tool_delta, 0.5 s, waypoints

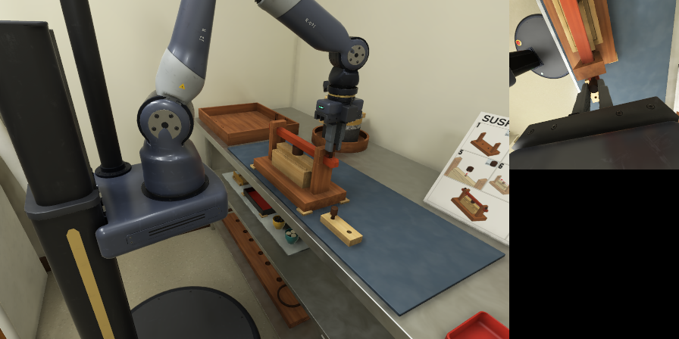R 210 274 680, 0 100 0, 90 0 44, 16. Base. Camera 471, 1 46 89, 100 -2 0

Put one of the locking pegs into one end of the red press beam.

R500501519500500500484 B500500500
